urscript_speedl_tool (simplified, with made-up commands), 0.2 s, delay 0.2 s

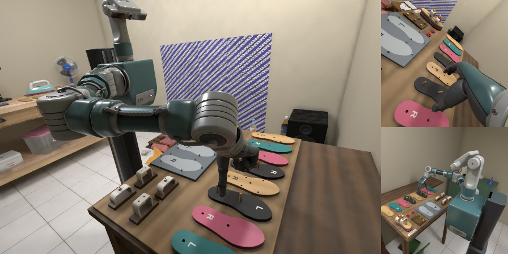R 78 302 370, 1 100 1, 56 -1 83, 93, tips 15 -8 124, 23 98 125, 6 102 125, -10 40 66, -21 39 60. Base. Camera 390, -3 39 92, 100 9 0

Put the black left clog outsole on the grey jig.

speedl(in_tool([-0.001, 0.001, 0.035, 0.00, 0.00, 0.00]), a=5)
rq_move(82)
set_thumb([0.001, 0.000, 0.002])
set_index([-0.001, -0.002, 0.001])
set_middle([0.000, -0.006, 0.000])
set_ring([0.000, 0.000, 0.000])
set_little([0.000, 0.000, 0.000])
set_base([0.000, 0.000, 0.00])
